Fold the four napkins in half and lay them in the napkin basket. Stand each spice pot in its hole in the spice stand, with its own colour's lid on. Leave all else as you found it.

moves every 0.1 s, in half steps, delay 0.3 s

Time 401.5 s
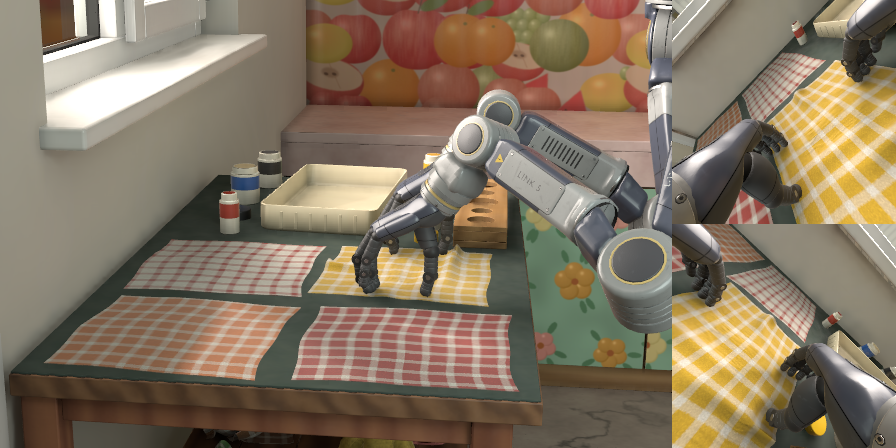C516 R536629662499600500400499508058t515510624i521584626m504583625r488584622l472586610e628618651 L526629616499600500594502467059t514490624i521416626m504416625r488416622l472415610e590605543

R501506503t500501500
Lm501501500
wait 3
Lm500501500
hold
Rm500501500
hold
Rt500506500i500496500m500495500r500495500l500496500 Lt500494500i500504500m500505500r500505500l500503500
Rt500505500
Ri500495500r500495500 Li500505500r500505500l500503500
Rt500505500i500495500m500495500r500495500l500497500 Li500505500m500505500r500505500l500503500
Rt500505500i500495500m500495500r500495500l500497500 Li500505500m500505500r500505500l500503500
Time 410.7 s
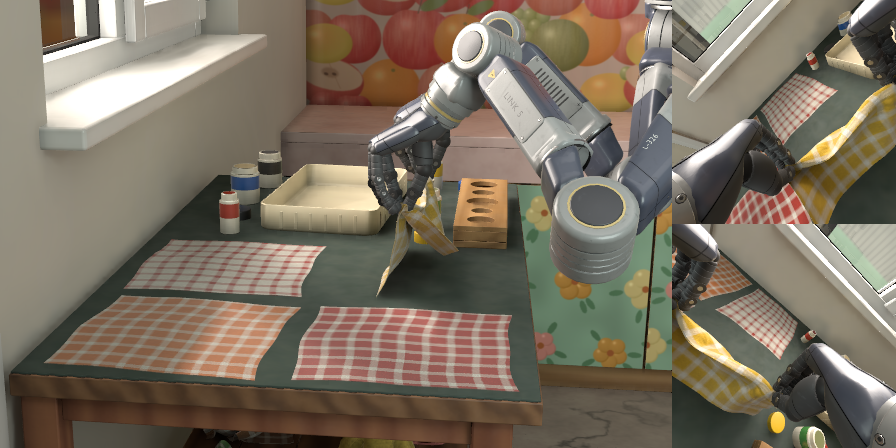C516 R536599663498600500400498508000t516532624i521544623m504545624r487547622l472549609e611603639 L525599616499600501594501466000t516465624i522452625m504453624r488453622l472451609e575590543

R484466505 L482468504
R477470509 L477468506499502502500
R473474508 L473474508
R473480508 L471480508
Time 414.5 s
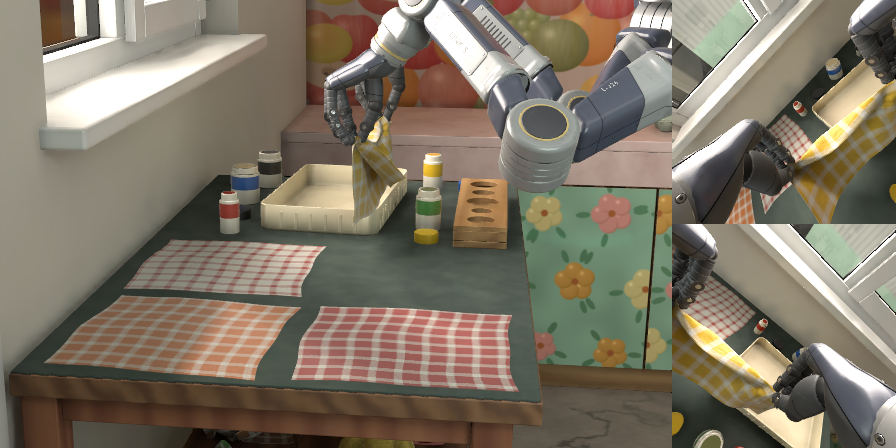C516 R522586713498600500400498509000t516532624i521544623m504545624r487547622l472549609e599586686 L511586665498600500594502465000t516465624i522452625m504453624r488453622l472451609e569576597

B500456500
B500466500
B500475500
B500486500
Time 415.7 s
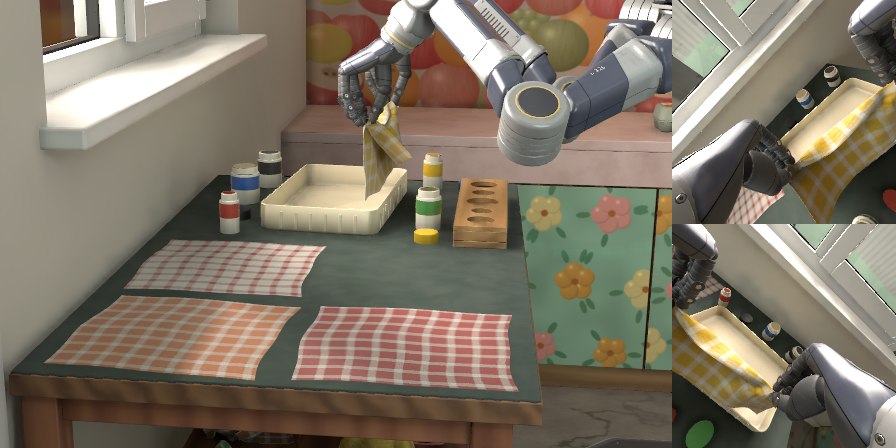C516 R527586751498600500400498509000t516532624i521544623m504545624r487547622l472549609e604586723 L516586703498600500594502465000t516465624i522452625m504453624r488453622l472451609e574576635

hold
hold
hold
hold
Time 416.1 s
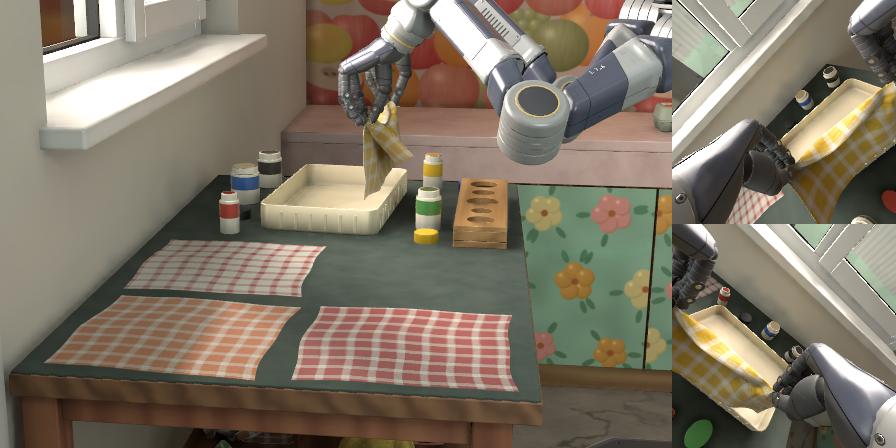C516 R527586751498600500400498509000t516532624i521544623m504545624r487547622l472549609e604586723 L516586703498600500594502465000t516465624i522452625m504453624r488453622l472451609e574576635

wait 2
R504506502 L504506502
R505512503 L506512501
R508520502 L506520501
R508526502 L504524500
R505528503 L504526500
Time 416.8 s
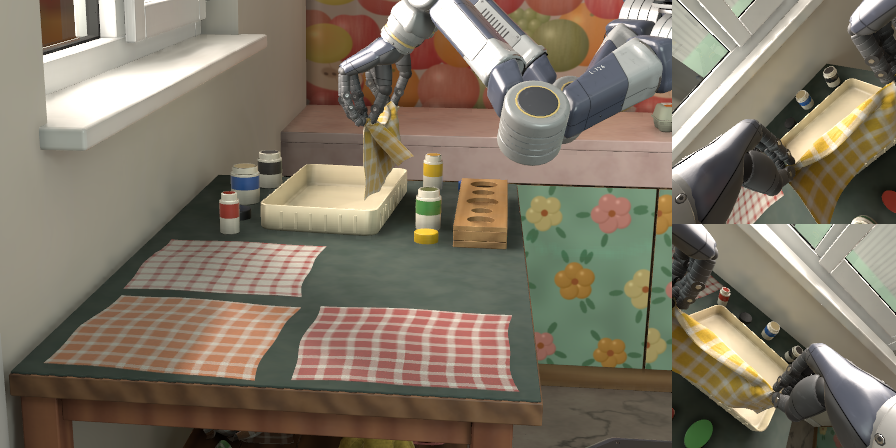C516 R527587751498600500400498509000t516532624i521544623m504545624r487547622l472549609e604587723 L516587703498600500594502465000t516465624i522452625m504453624r488453622l472451609e574577635

R505526503 L504528500
R504528502 L502528501
R502528501 L502528501501500498500
R501528503 L502528501
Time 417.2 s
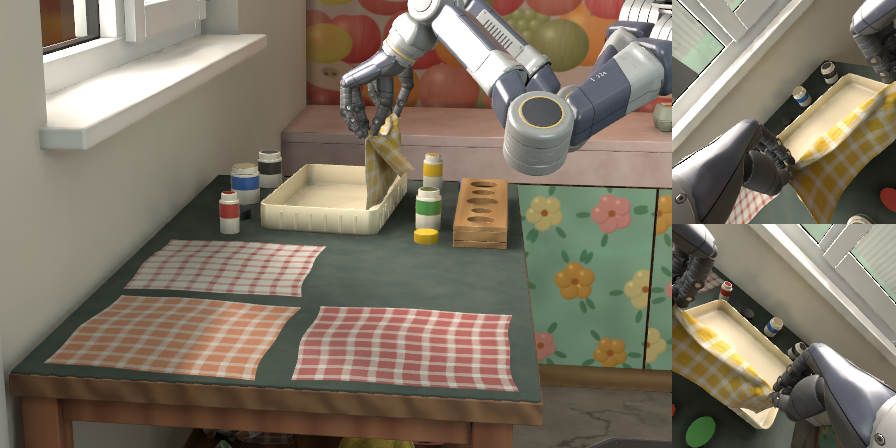C516 R528592751498600500400498509000t516532624i521544623m504545624r487547622l472549609e606591724 L517592703498600500594502465000t516465624i522452625m504453624r488453622l472451609e576581634

R498528504 L499528502
R496526503 L495524504
R494522503 L491522504
R486518506 L487518504e499502502
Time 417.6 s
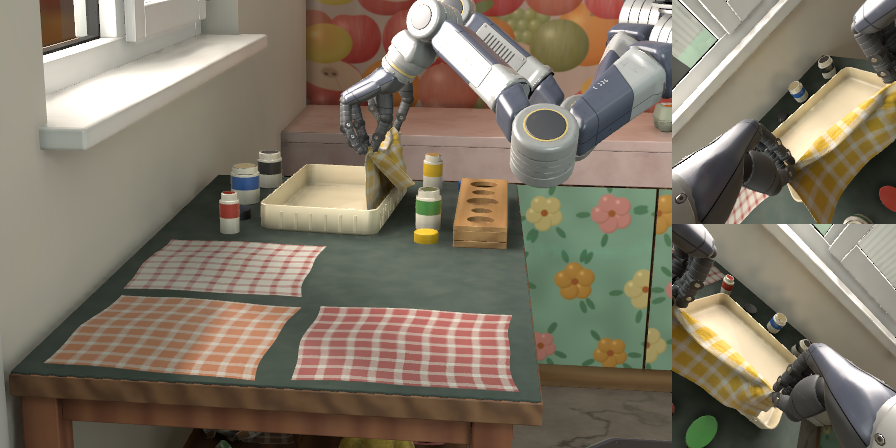C516 R528599752498600500400498509000t516532624i521544623m504545624r487547622l472549609e609595725 L517599703499600501594501465000t516465624i522452625m504453624r488453622l472451609e578585634

R478514507 L481514506e495498504
R476514508 L476512508e493496510
R476514508 L476514508
R478514507501502498500 L478514507500500500500
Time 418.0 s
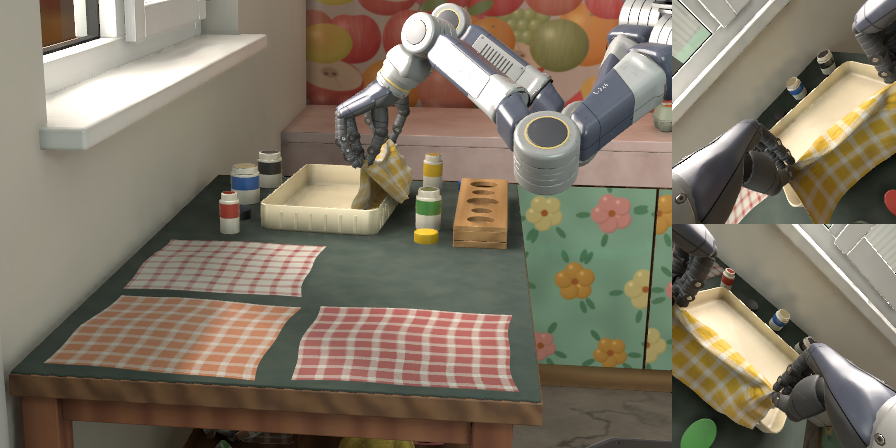C516 R526604752499600500400499509000t516532624i521544623m504545624r487547622l472549609e610598726 L515604703499600501594501465000t516465624i522452625m504453624r488453622l472451609e579587634

R478514507500502496500 L478514507499500497500
R478516507500500496500 L478514507
R480516508499500497500e484488505 L478514507497500496500
R484512505499500497500 L483512507
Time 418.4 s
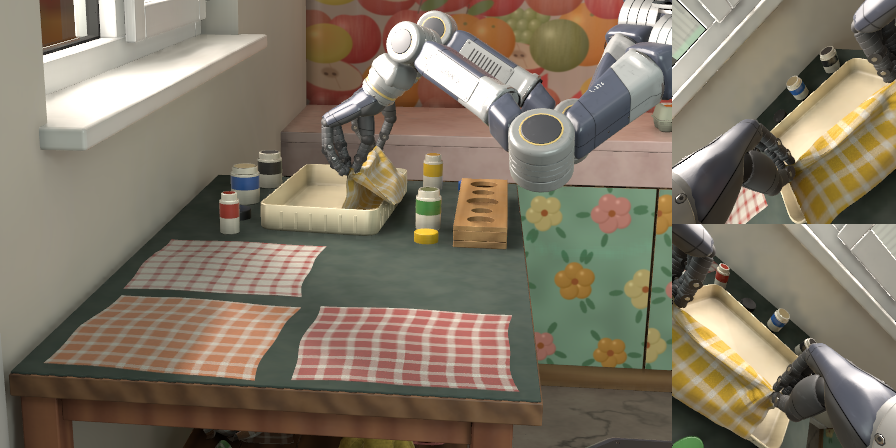C516 R520608753499600500400499510000t516532624i521544623m504545624r487547622l472549609e607597728 L509608705499600501594501465000t516465624i522452625m504453624r488453622l472451609e577586637

R487510504 L487510504499500497500
R491508504 L492508503
R495504502500500500500 L495504502
R499502502
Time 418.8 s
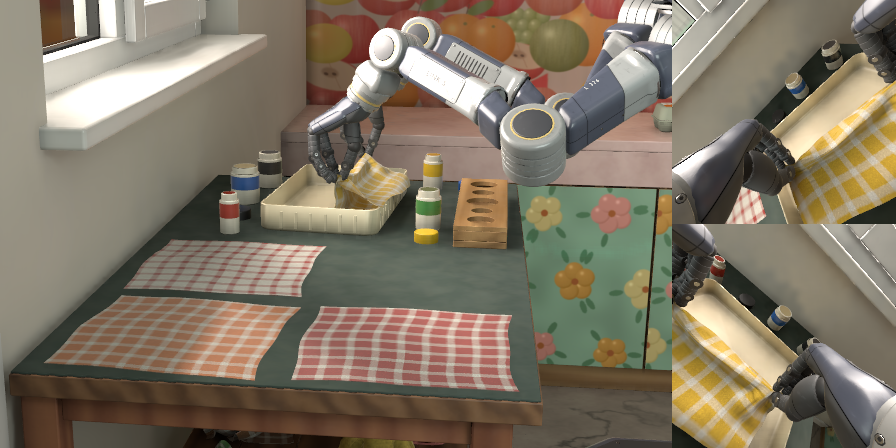C516 R515611755503600500401503510000t516532624i521544623m504545624r487547622l472549609e604594730 L504611706502600499594498465000t516465624i522452625m504453624r488453622l472451609e575585640

L501500503
hold
R502498501
hold
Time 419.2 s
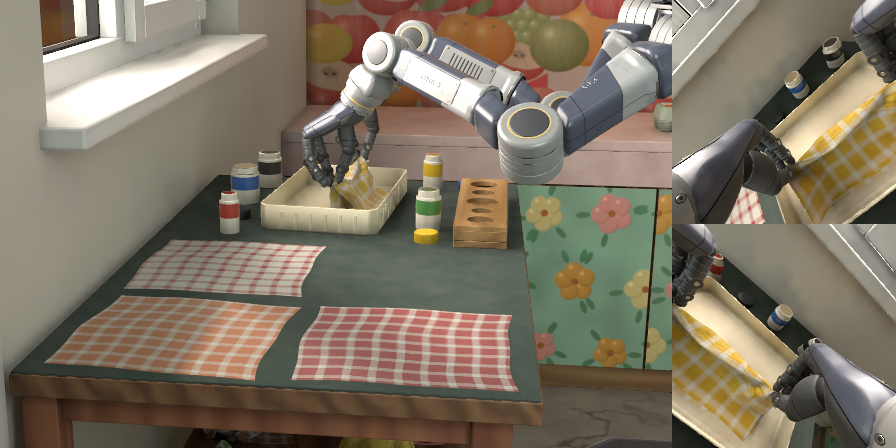C516 R514613755503600500401503510000t516532624i521544623m504545624r487547622l472549609e603594730 L502613706503600499594497465000t516465624i522452625m504453624r488453622l472451609e575585641

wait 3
R502500501498500499500 L502498501
R498502504499500497500 L499500502499500497500
R495504504 L495504504
R494504503499500497500 L493506505499500497500
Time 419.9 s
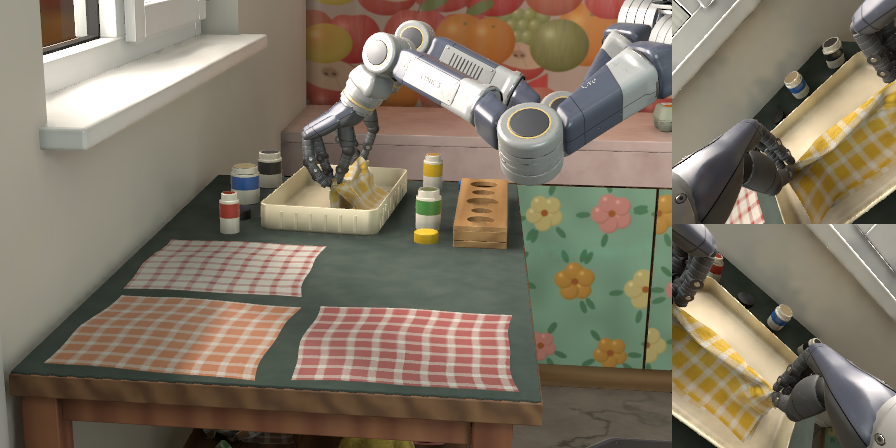C516 R514612755503600500401503510000t516532624i521544623m504545624r487547622l472549609e603594730 L502613706503600499594497465000t516465624i522452625m504453624r488453622l472451609e575585641

R494506503 L494506503497500496500
R493506505499500497500 L494504503
R495506504500500496500 L495504504499500497500
R495506504 L495506504499498497500
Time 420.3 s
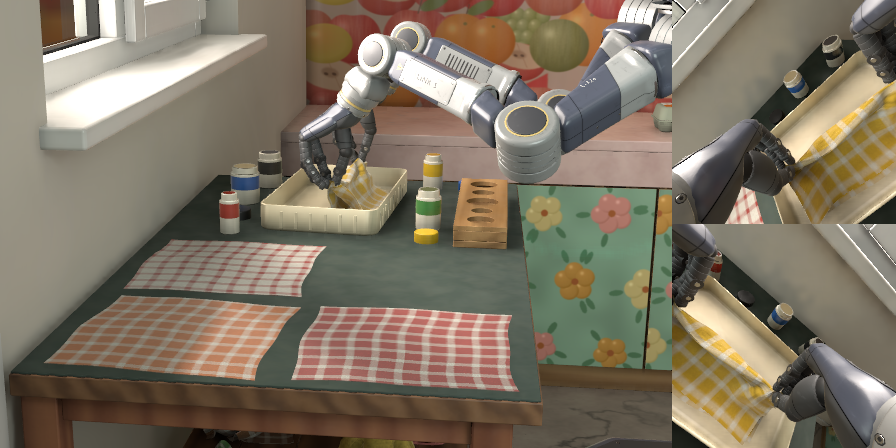C516 R512614755506600500401506510000t516532624i521544623m504545624r487547622l472549609e601593731 L501614707505600499594495465000t516465624i522452625m504453624r488453622l472451609e574585643

R494506503499500497500 L495506502
R494506503499500497500 L494506503498500499500
R494506503499500497500 L494506503497500496500
R494506503 L495506504
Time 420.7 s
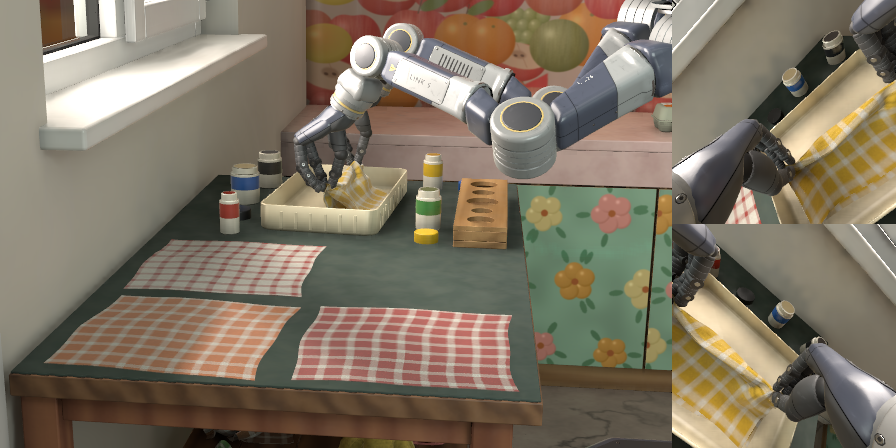C516 R511615756508600499401508510000t516532624i521544623m504545624r487547622l472549609e600592733 L499615708508600498593492465000t516465624i522452625m504453624r488453622l472451609e573584645

R494506503499500497500 L495506504499500497500
R496508503 L495506504499500497500
R496508503499500497500 L494506503499500497500
R495508502499500497500 L495506502
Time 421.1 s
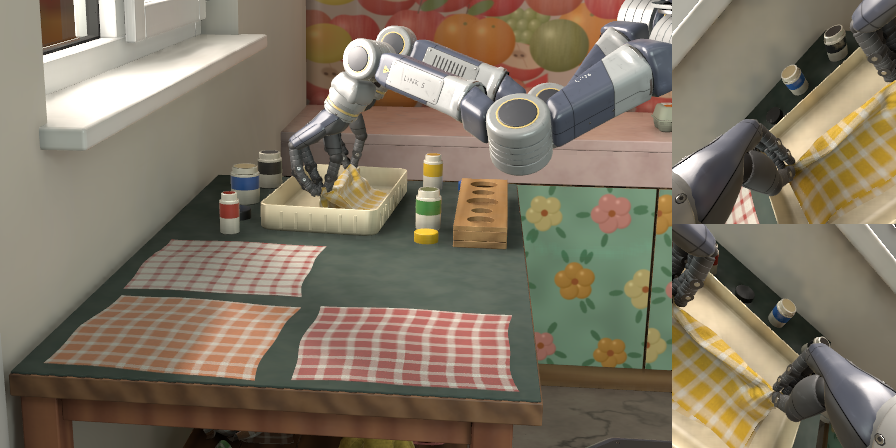C516 R509617757510599499401510510000t516532624i521544624m504545624r487547622l472549609e598591734 L498617708510599496593490466000t516465624i522452625m504453624r488453622l472451609e571583647

R494506503499500497500 L495506502499500497500
R494506503501500498500 L495506502
R495506502501500498500 L495506504498500499500
R496508503499500497500 L495508504499500497500
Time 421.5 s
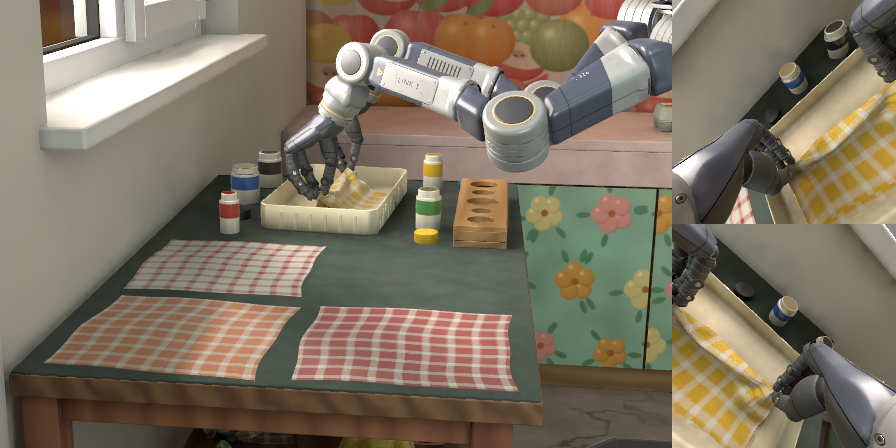C516 R507619757513599498401513510000t516532624i521544624m504545624r487547622l472549609e596590735 L496619709512599496593487466000t516465624i522452625m504453624r488453622l472451609e571582649

R496508503499500497500 L495508502499500497500
R495508502499500497500 L495508502499500497500
R495506502 L496506503
R495506502499500497500 L496506503498500499500
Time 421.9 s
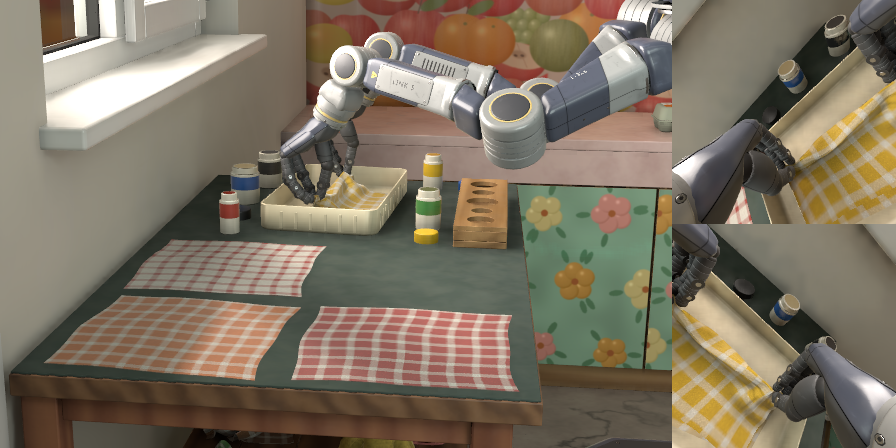C516 R506621757515599498402515509000t516532624i521544624m504545624r487547622l472549609e595589737 L495621709514599495593485466000t516465624i522452625m504453624r488453622l472451609e570581651

R495508502 L495506502498500499500
R495508502501500498500 L494508503499500497500
R495506502501500498500 L495506504499500497500
R495506502499500497500 L495506502
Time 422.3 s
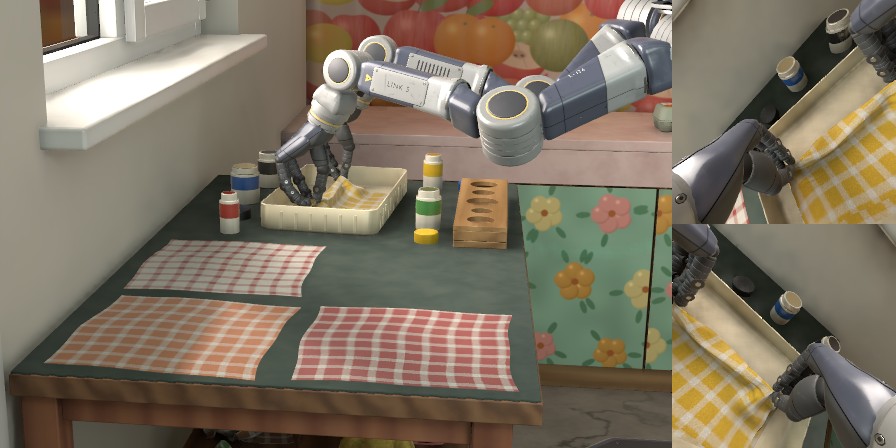C516 R504623758517598498402517509000t516532624i521544624m504545624r487547622l472549609e593588738 L493623709516599494593483466000t516465624i522452625m504453624r488453622l472451609e569581654

R495506504 L495506502498500499500
R495506504 L496506503
R496506503501500498500 L496506503
R497506501 L497504501501500498500
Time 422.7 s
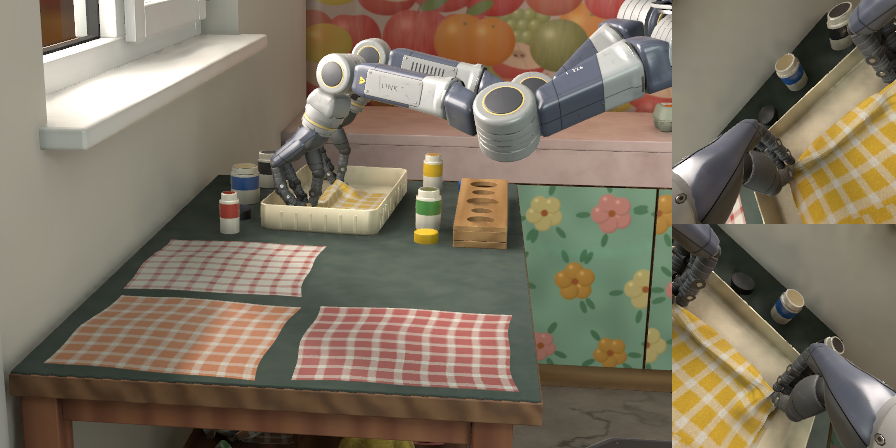C516 R502625758519598498402519509000t516532624i521544624m504545624r487547622l472549609e592587740 L491625710518598494592481466000t516465624i522452625m504453624r488453622l472451609e568580656

R497504501 L497502501
hold
hold
hold
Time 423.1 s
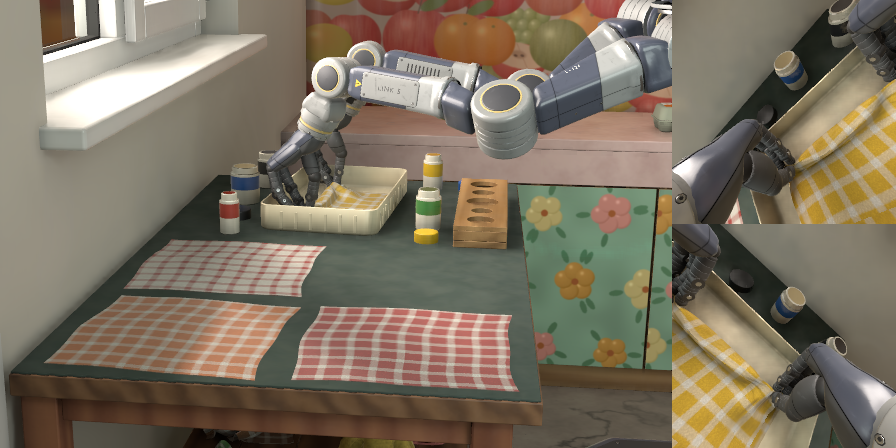C516 R501626758520598498403520509000t516532624i521544624m504545624r487547622l472549609e590586742 L490626710519598493592480466000t516465624i522452625m504453624r488453622l472451609e568579658

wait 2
L504498500
hold
L503498499
hold
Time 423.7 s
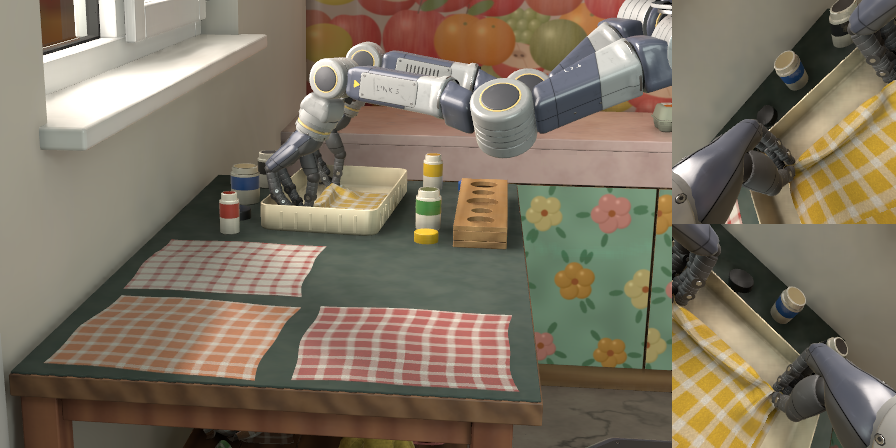C516 R501626758520598498403520509000t516532624i521544624m504545624r487547622l472549609e590586742 L490626710519598493592480466000t516465624i522452625m504453624r488453622l472451609e568579659

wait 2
R504498502498500499500i499496498m501499499r500501500 Lt501489497i498508497
Rt500508498i499503500m500505500r500506500l499505501 Lt500494498i499501499m500495501r499495501l499495500
R502498501t499501500i501516503m500513501r500513500l499512501 Lt500502500i499490501m500487502r500487500l499489500
Rt499497501i500518502m500515501r500516500l500513501 Lt500506501i500484501m500486501r500484500l499481501
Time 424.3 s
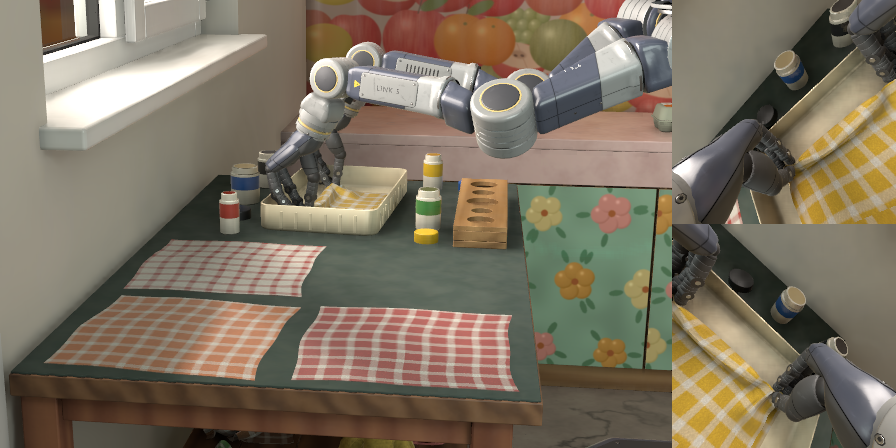C516 R501626758520598498403520509000t516532624i521544624m504545624r487547622l472549609e590586742 L490626710519598493592480466000t516465624i522452625m504453624r488453622l472451609e568579659

Rt500494501i500517501m500514501l501512500 Lt500507501i499482501m500487501r501487500l501487500
Ri499508500m500509501r500507500 Li500490499r500493500
Rt500498500m500506500l501504499 Lt500502500i500497499m500495500
Rm500504500 Lm499497500
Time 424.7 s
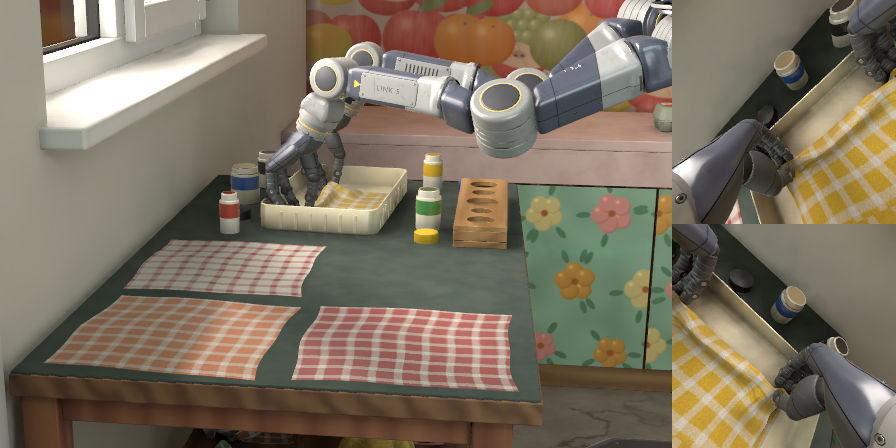C516 R501626758521598498403521509011t515533624i522559626m504557625r487560622l471561610e590586742 L490626710519598493592480466010t515467624i521442626m504441625r487440622l471437610e568579659

hold
Rm500502500l500501500
Rm500500499
Rm500499500 Lm501501500
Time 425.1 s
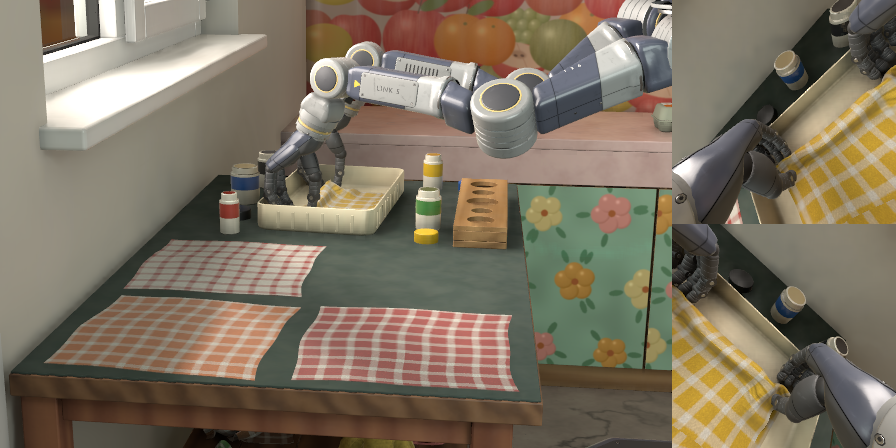C516 R501626758521598498403521509020t515529624i521565626m504565625r487564622l473566609e590586742 L490626710519598493592480466020t515471624i521436625m504435625r487435622l473434609e568579659

hold
R504496500 L504496500
R507486499501500503500 L505488498499500502500
R507476499502500505500 L507478499500500504500e499492488
R507468499501500507500 L509466500501500507500
R507462499502498510500 L508460502503500508500
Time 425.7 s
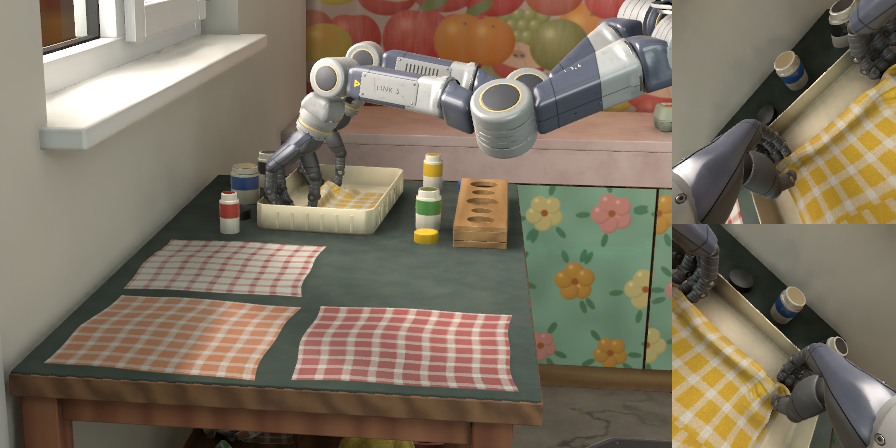C516 R501626758520598498403521509020t515529624i521565626m504565625r487564622l472567609e590586742 L490626710519598493592480466020t515471624i521436625m504435625r487435622l473434609e568579659

R504458500502498514500 L506458501503498511500
R501460498502496514500e506496485 L504458502504496513500
R496460498500496513500 L504460502504494513500
R492460498500496513500 L502460501504494513500
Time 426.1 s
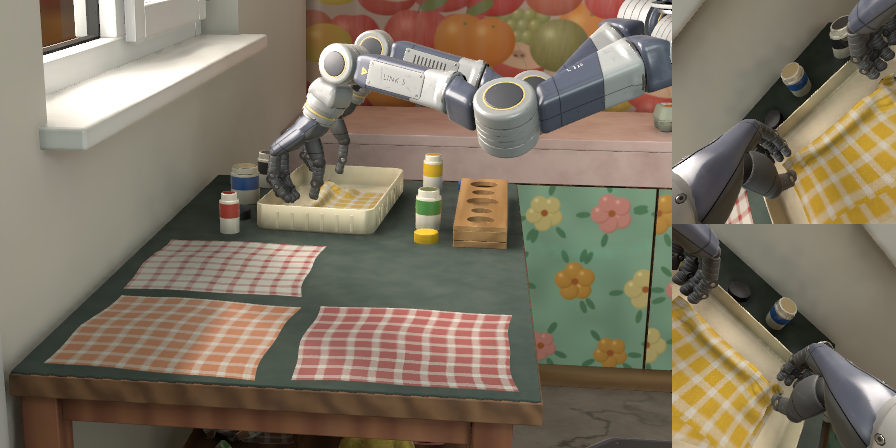C516 R502619758514599499401514509020t515529624i521565626m504565625r487564622l472567609e592586739 L491619710513599495593486466020t515471624i521436625m504435625r487435622l473434609e568578655

R490462502502496514500 L501462503505496512500
R490462502501496512500 L501462503503496511500
R489462503 L498462504502494505500
R486462506499496502500 L494464503
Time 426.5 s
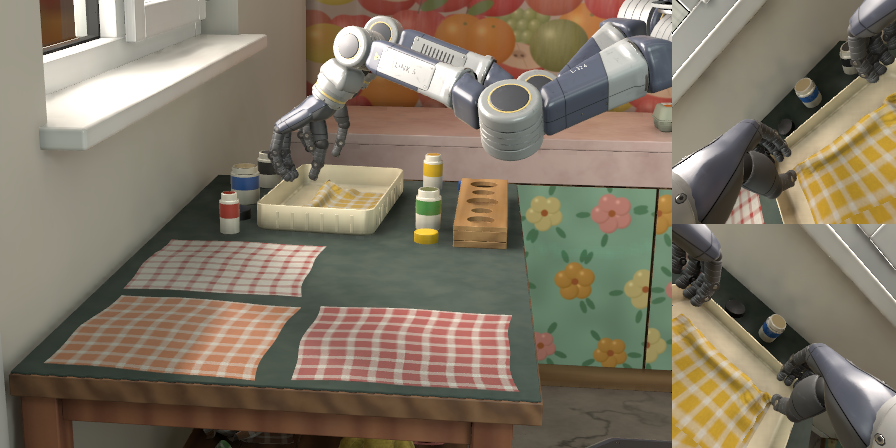C516 R500610758503600500400503506020t515529624i521565626m504565625r487564622l472567609e593586736 L491610710503600498595497469020t515471624i521436625m504435625r487435622l473434609e569578650

R487470504500496500500 L493468505500496500500
R489474503500496500500 L494474503
R492480503 L495480502500498500500e492478507
R495488502 L497488501
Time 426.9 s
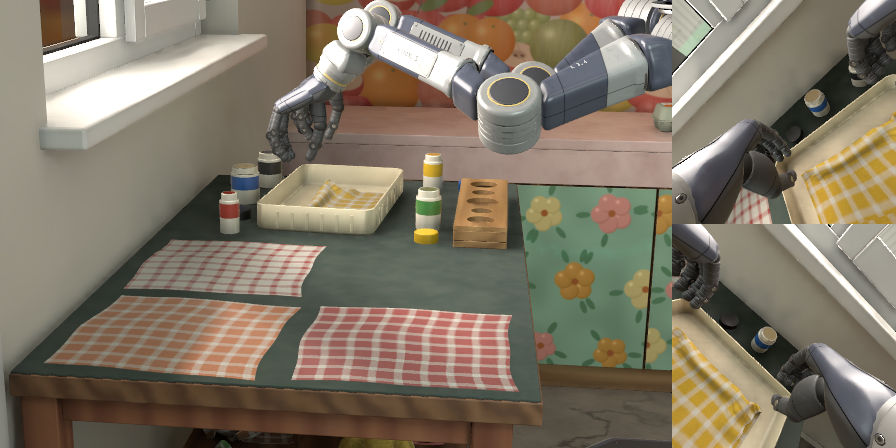C516 R496602758499600500400499503020t515529624i521565626m504565625r487564622l472567609e591582737 L489602711500600500596500473020t515471624i521436625m504435625r487435622l473434609e568576650

R499494502
L504498502
hold
hold
